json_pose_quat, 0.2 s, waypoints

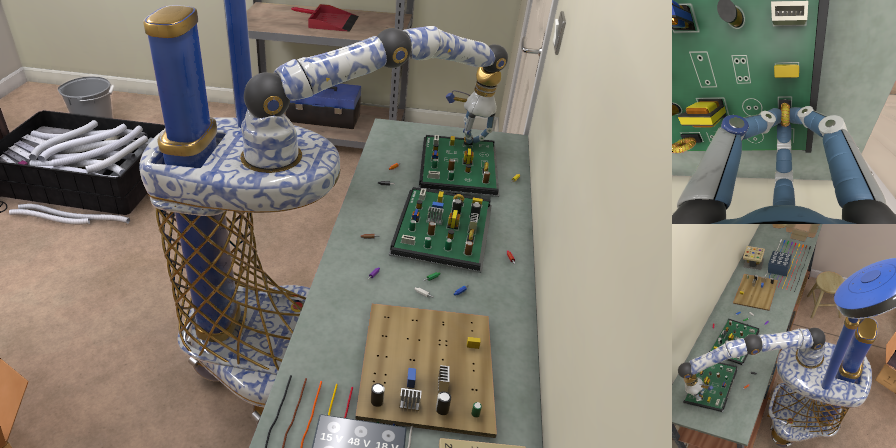R 568 364 50, -10 -1 -99, 47 88 -6, 6, tips 0 -10 146, 10 6 147, -10 6 146. Base. Camera 515 -1279 940, -17 78 -61, 98 22 0
{"arm": {"position": [0.568, 0.364, 0.050], "rotation": [0.050, -0.242, -0.969, 0.017], "gripper": 0.006, "thumb": [0.000, -0.010, 0.146], "index": [0.010, 0.006, 0.147], "middle": [-0.010, 0.006, 0.146]}, "base": [0.000, 0.000, 0.000]}

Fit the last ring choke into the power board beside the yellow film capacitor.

{"arm": {"position": [0.568, 0.364, 0.046], "rotation": [0.049, -0.242, -0.969, 0.014], "gripper": 0.000, "thumb": [0.000, -0.004, 0.143], "index": [0.002, 0.000, 0.142], "middle": [-0.002, 0.002, 0.142]}}
